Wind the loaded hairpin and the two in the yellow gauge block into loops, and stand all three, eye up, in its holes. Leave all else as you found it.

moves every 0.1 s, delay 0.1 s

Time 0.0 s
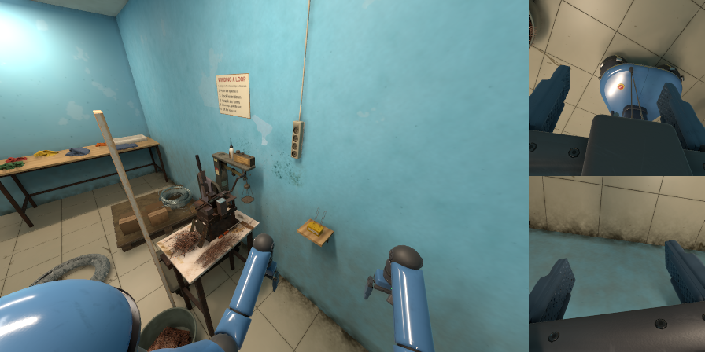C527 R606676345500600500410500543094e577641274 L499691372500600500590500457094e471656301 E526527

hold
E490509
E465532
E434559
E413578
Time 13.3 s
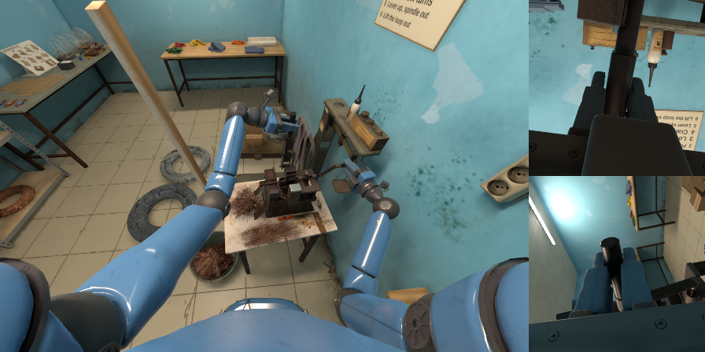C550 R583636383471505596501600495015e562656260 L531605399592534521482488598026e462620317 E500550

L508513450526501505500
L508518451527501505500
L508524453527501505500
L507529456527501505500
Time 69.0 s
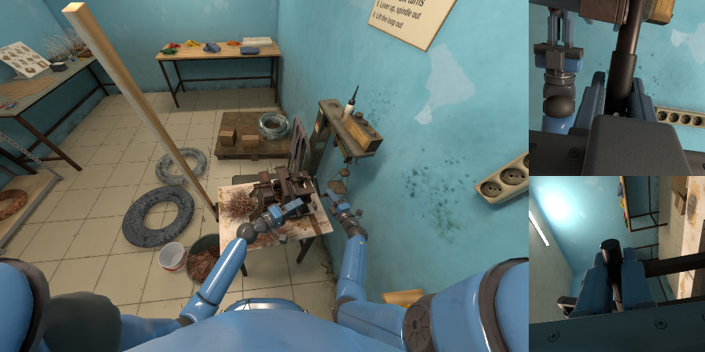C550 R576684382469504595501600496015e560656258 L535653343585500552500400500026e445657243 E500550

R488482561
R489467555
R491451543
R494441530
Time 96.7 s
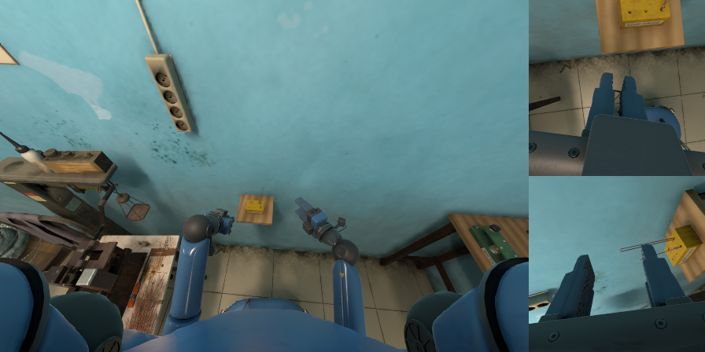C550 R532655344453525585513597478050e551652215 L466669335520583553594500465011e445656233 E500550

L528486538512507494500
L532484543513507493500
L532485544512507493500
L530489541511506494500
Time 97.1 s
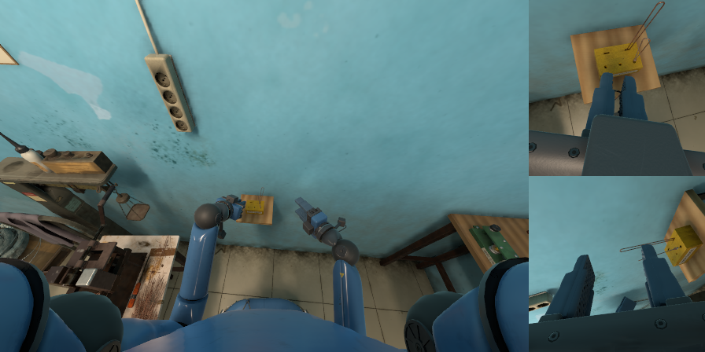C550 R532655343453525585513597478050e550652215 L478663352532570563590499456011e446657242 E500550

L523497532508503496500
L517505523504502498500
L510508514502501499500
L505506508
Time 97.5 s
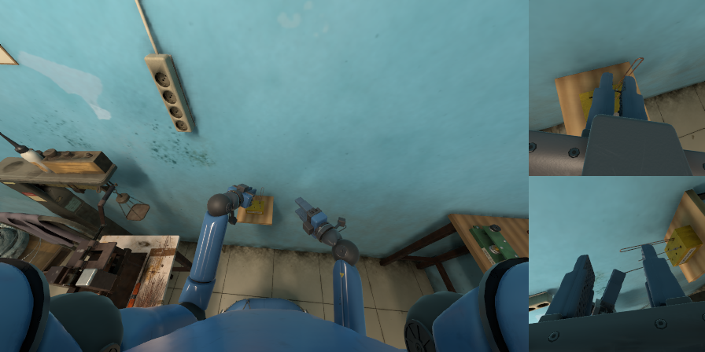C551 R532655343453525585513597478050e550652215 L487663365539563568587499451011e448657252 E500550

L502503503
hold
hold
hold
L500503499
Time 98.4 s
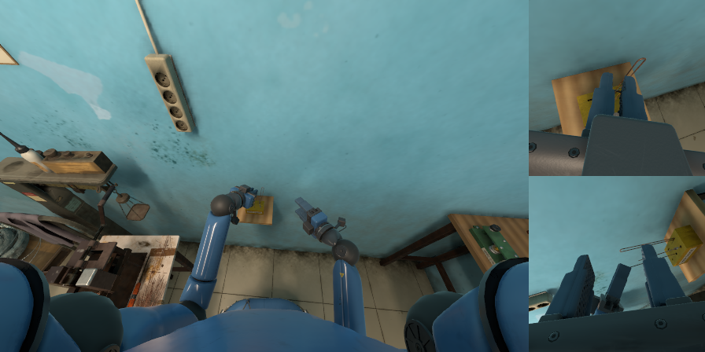C550 R532655343453525585513597478050e550652215 L488667366538563568587500451011e448657253 E500550

L500515500
L500512500
L500509499500500500510
hold
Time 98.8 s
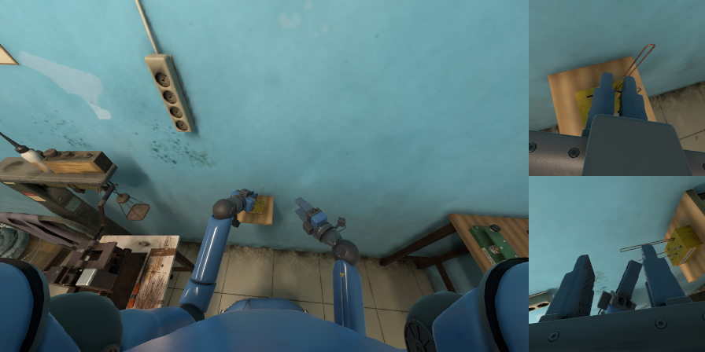C550 R532655343453525585513597478050e550652215 L488673366538563568587500451011e448657251 E500550

L500501500
hold
hold
L500500500
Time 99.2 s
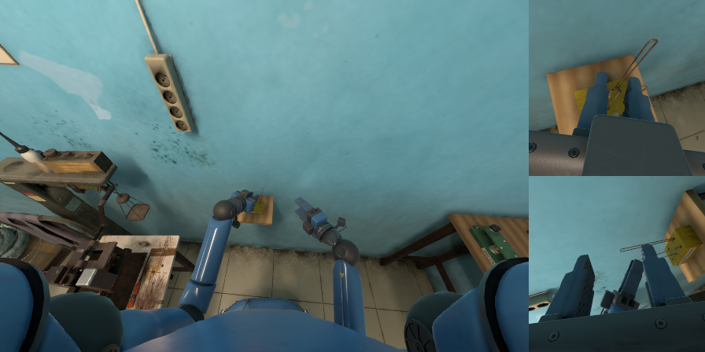C550 R532655343453525585513597478050e550652215 L488674366538563568587500451021e448657251 E500550

hold
hold
hold
L499497498
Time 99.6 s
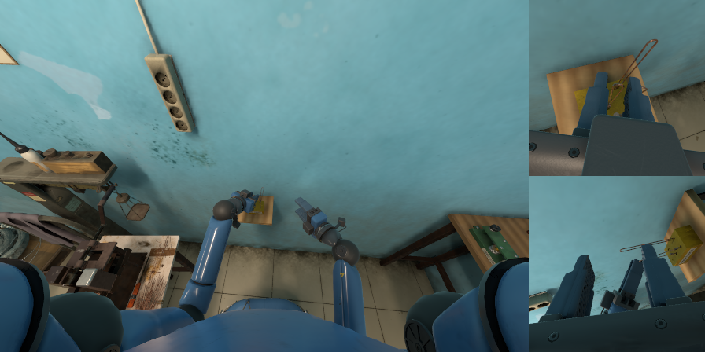C550 R532655343453525585513597478050e550652215 L488674366538563568587500451021e448657251 E500550

L498494496500500500509
L496489493
L496485491499498501500
L500486492498495502500
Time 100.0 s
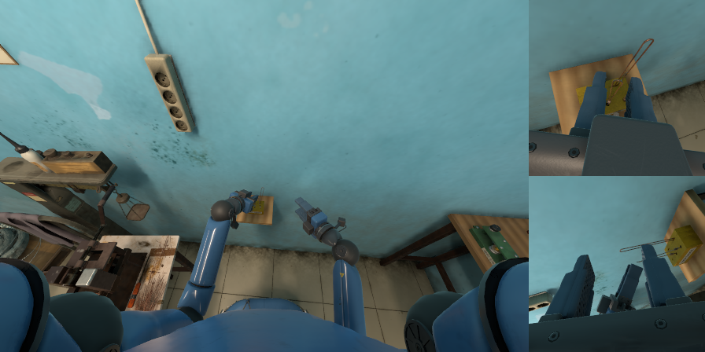C551 R532655343453525585513597478050e550652215 L487671363538563568587500452030e447657249 E500550

L506489495498491504500
L512492500499486505500
L517494505500483506500
L518495506501481505500
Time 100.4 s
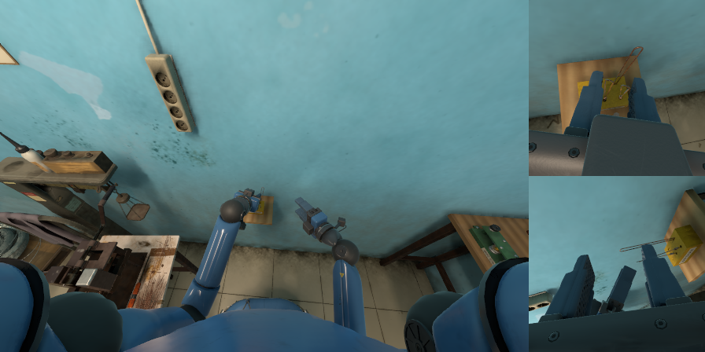C550 R533655344453525585513597478050e551652215 L491667362522567571594504467030e449657251 E500550

L516495505503481504500
L512496504504486503500
L507497502503491502500
L502498501
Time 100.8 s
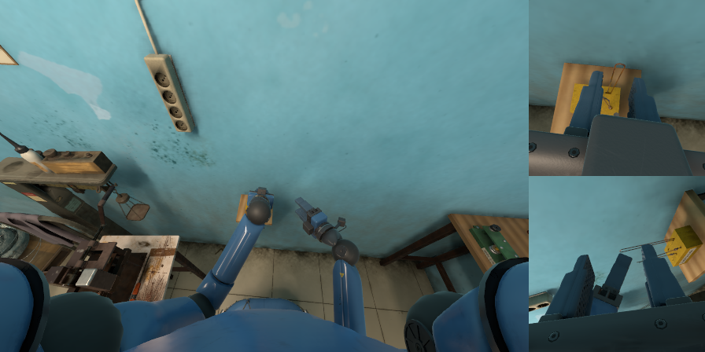C551 R532655343453525585513597478050e550652215 L497665364500564577599511490030e454656257 E500550

hold
hold
L500500500
hold
L501501501
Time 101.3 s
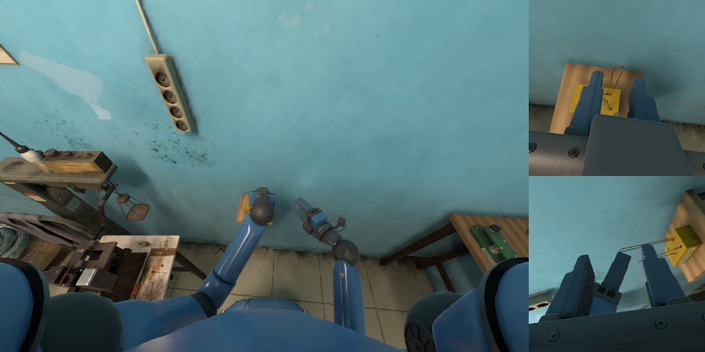C550 R532655343453525585513597478050e551652215 L497665365499564577599511493030e456656258 E500550

L500503504
L500506508
L500509511
L500510514
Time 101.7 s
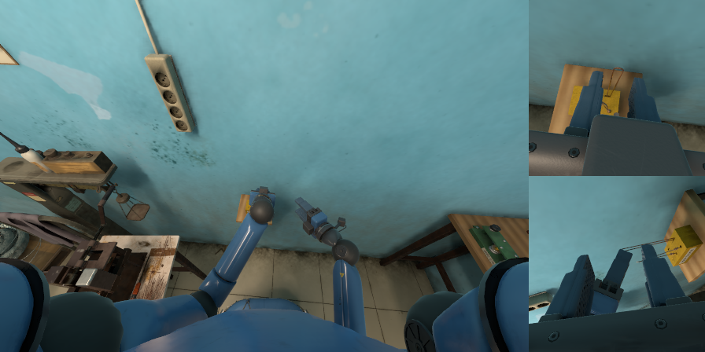C550 R532655343453525585513597478050e550652215 L497666366499564577599511492030e456656259 E500550

L500512515501500500476
L500510512
L500506507500500500500
L500502503
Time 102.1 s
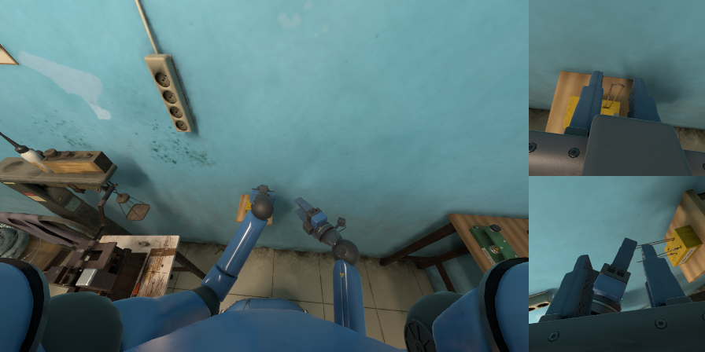C551 R532655343453525585513597478050e550652215 L497671372498563578599512493030e457655261 E500550

hold
hold
hold
hold
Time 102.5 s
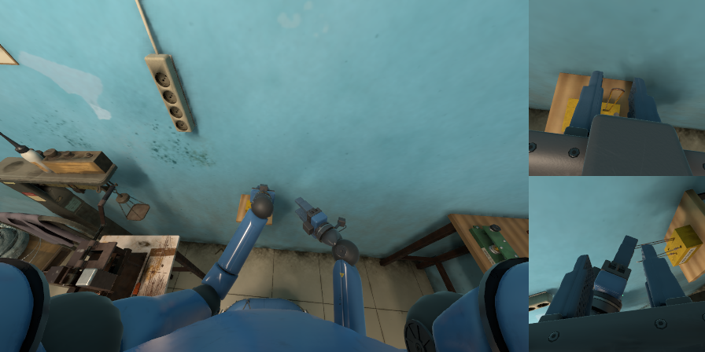C550 R532655343453525585513597478050e550652215 L497672373498563577599511493030e457655262 E500550

hold
hold
hold
L501497500
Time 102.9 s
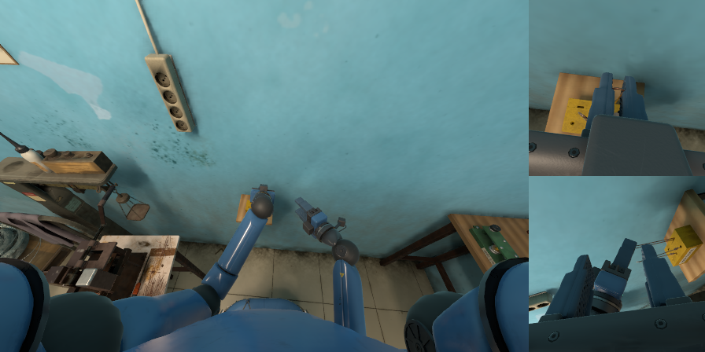C550 R532655343453525585513597478050e550652215 L497672373498563577599511493011e457655262 E500550

L501492500
L502485499
L502479499
L502469500
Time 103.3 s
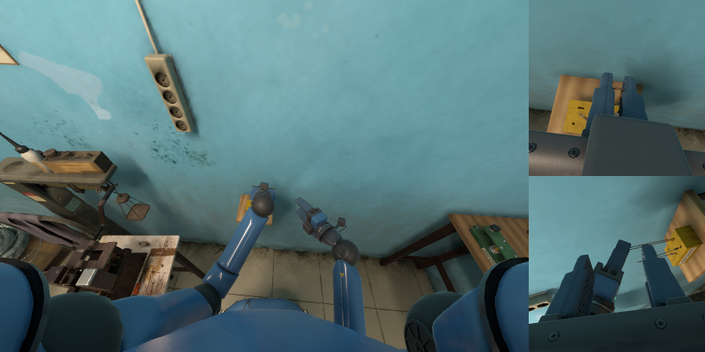C550 R532655343453525585513597478050e550652215 L498667373498563577599512492011e458655263 E500550

L502458500
L501448500
L500441500
L498444498
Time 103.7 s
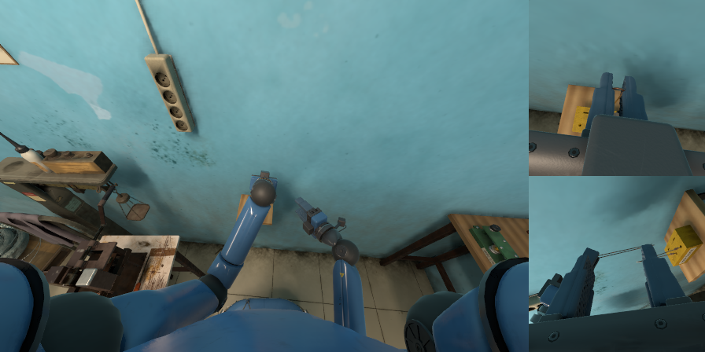C550 R532655343453525585513597478050e550652215 L498647373499563577599511492011e462653269 E500550

L495453494499502499500
L488474485498505497500
L481497477496507495500
L474519468494509493500
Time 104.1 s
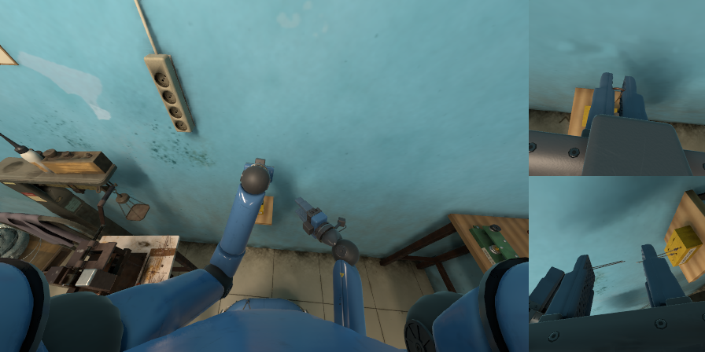C551 R532655343453525585513597478050e550652215 L494631368505565576599508487011e464650276 E500550

L469532462492510492500
L467538459490508491500
L468538459489506490500
L470537461489504489500
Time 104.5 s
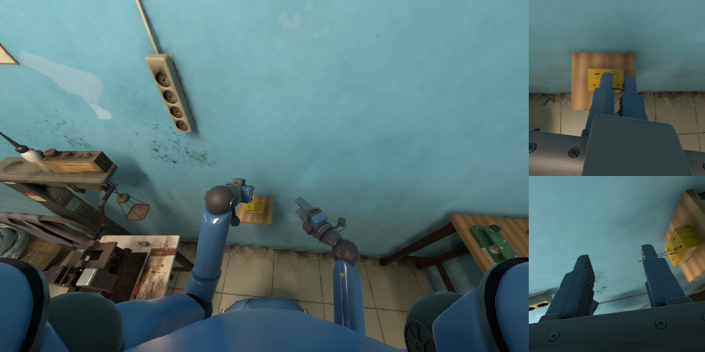C550 R533655343453525585513597478050e551652215 L482645352523572565596493474011e452656260 E500550

L472534464489502489500
L480526473491500491500
L487516483494499494500
L494508492
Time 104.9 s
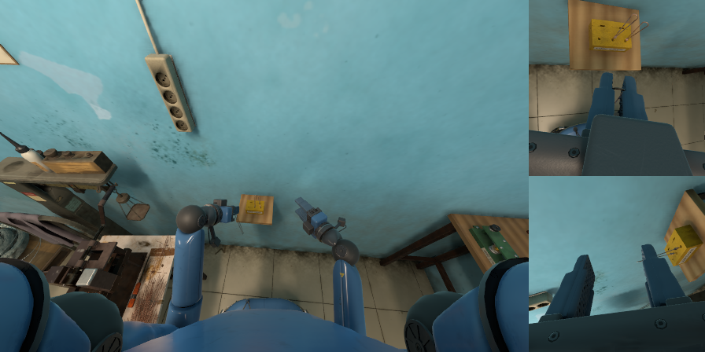C550 R532655344453525585513597478050e551652215 L471658338536576554593474474011e446657240 E500550

hold
hold
hold
hold
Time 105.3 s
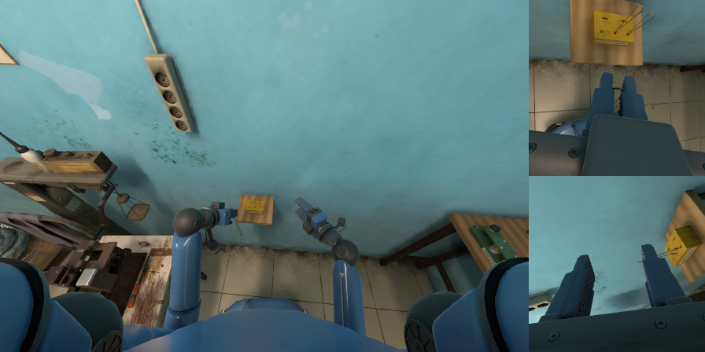C551 R532655343453525585513597478050e550652215 L470659336536576553593473475011e446657237 E500550

B500500504
B500500511
B501500518
B501501525
B502501533
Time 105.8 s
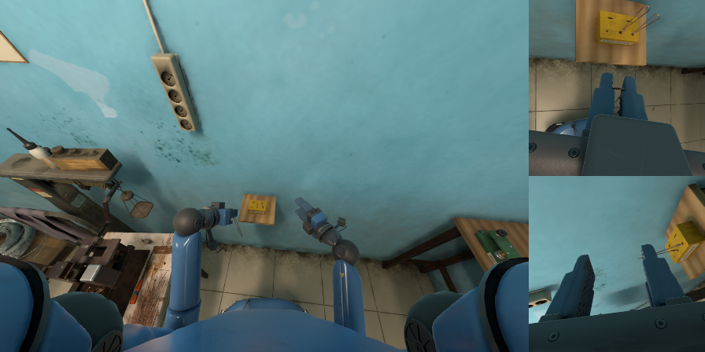C550 R532655343453525585513597478050e550652215 L470659336536576553593473475011e446657238 E500550

B502501540
B502501546
B502501552
B502501558
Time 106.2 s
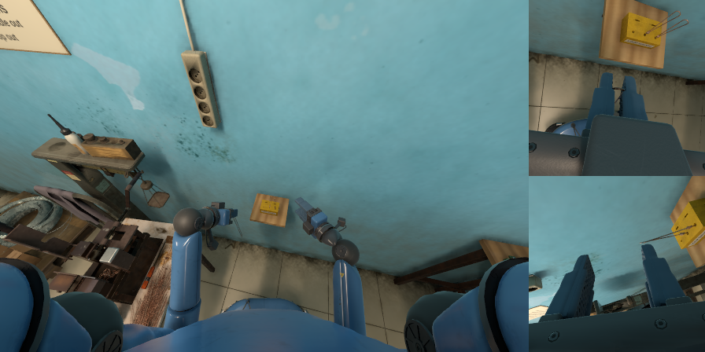C551 R532655343453525585513597478050e550652215 L470659336536576553593473475011e446657237 E500550

B502501564
B503502568
B503502572
B503502575
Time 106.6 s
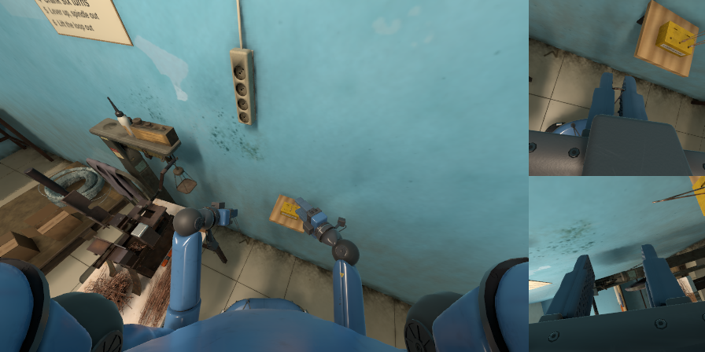C550 R532655344453525585513597478050e550652215 L470659336536576553593473475011e446657238 E500550

B503502578
B503502580
B503501582
B503501583
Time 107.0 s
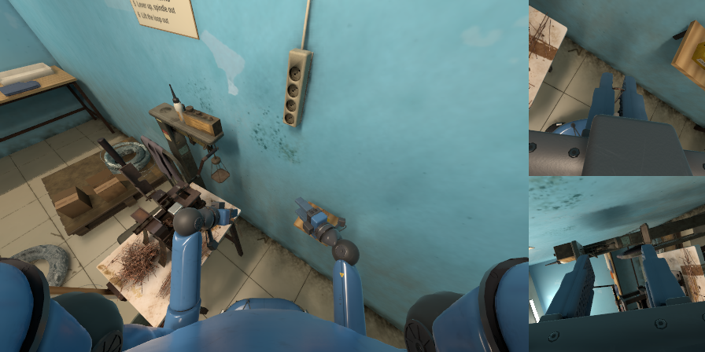C551 R532655343453525585513597478050e550652215 L470659336536576553593473475011e446657237 E500550

B504502582
B504502581
B503502580
B503502579
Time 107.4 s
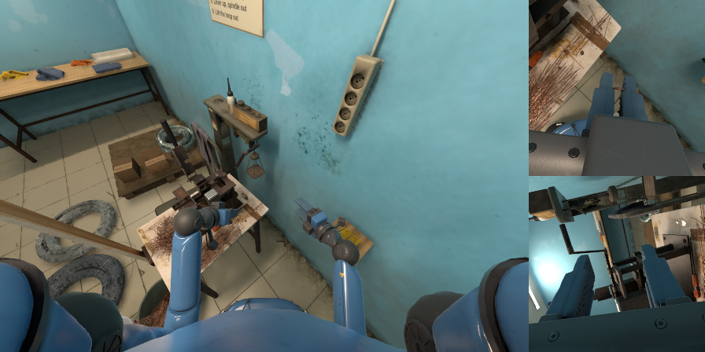C550 R532655343453525585513597478050e550652215 L470659336536576553593473475011e446657238 E500550

B503502576
B503501572
B502501568
B502501563
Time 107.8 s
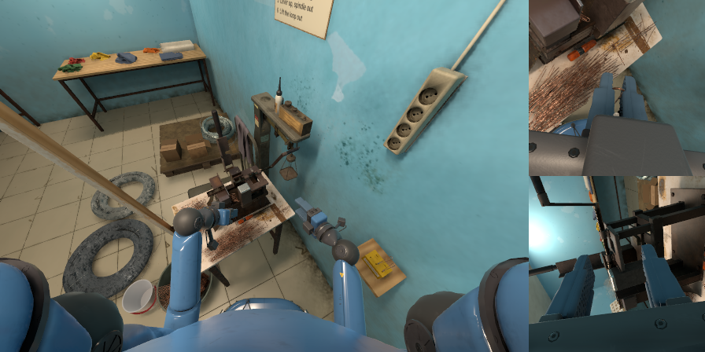C551 R533655343453525585513597478050e551652215 L470659336537576553593473475011e446657237 E500550

B502502558
B503501553
B502501547
B502501540
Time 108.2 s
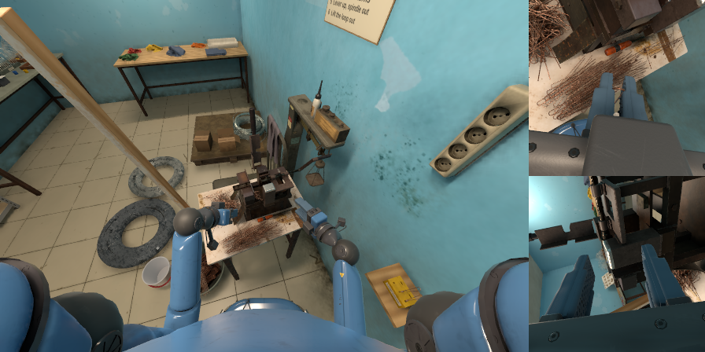C550 R532655343453525585513597478050e550652215 L470659336536576553593473475011e446657238 E500550

B501501533
B501500526
B501500519
B501500511
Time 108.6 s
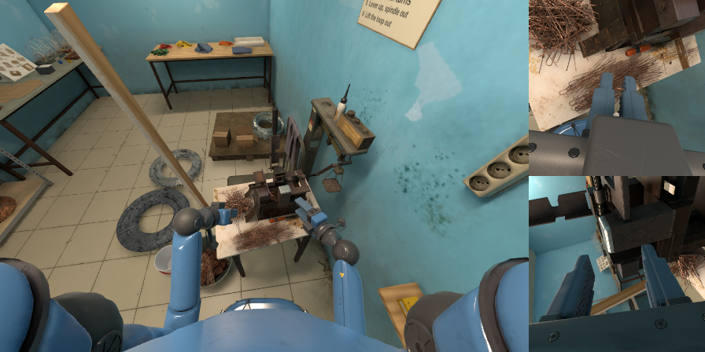C551 R533655343453525585513597478050e551652215 L470659336536576553593473475011e446657237 E500550

hold
hold
hold
hold
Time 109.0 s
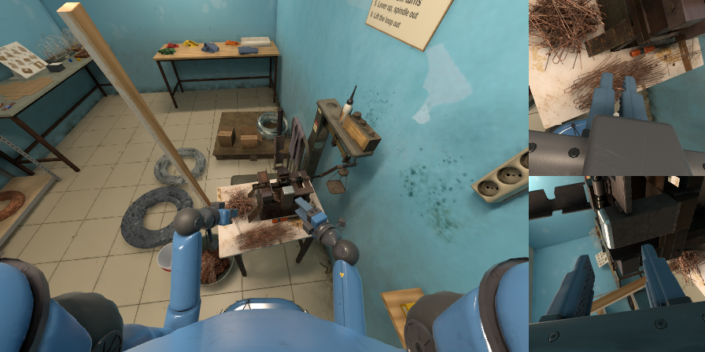C551 R532655343453525585513597478050e550652215 L470659336536576553593473475011e446657237 E500550

R503499502 L501499501499498498500
R506498505501501501500 L502499502496495495500
R512496509501503501500 L503499505493490490500
R518495513501503501500 L504498507490486486500
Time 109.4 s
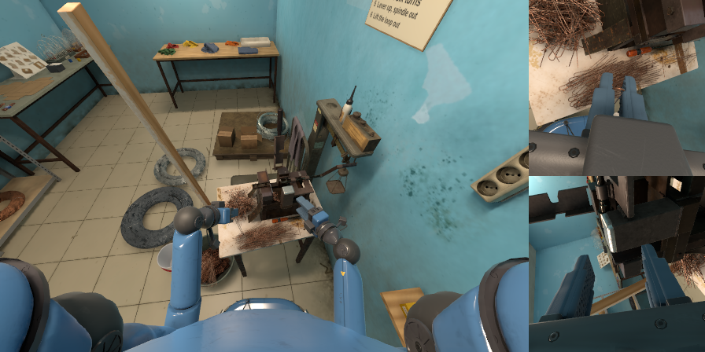C550 R534655345454524585512597479050e550652216 L471659337538577552593467481011e446657239 E500550

R524493518502504502500 L506497509486483483500
R530491522503505503500 L507496510483480481500
R534489523503504502500 L507496510482479480500
R537488522504504502500 L507496510482479480500
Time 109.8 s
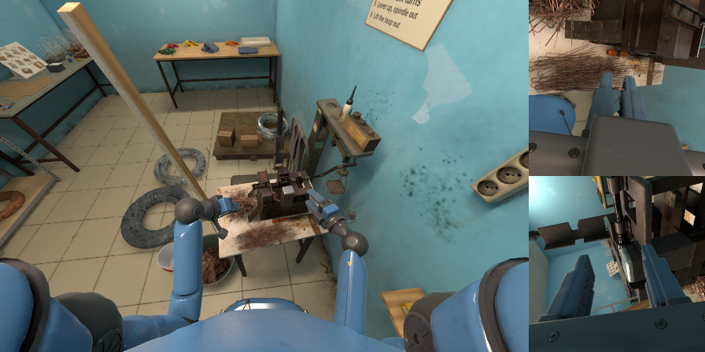C550 R546651353458520589507598481050e548654224 L473658341545576547581443516011e446657246 E500550

R538487521504505502500 L507496510480479481500
R538486519504504502500 L507496509479480482500
R539485517504504502500 L507496509479480483500
R540485515504504501500 L507496509478480484500
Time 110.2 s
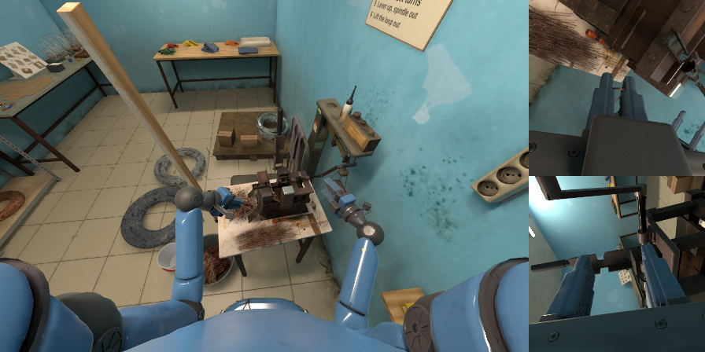C550 R563645362463513592503599487050e550657237 L476656345553575539551435556011e446657255 E500550

R540484513504504500500 L507496509476480484500
R540484512504503501500 L507496510476481485500
R536486510504502501500 L507496509475481486500
R529488508503502500500 L507496509474481487500
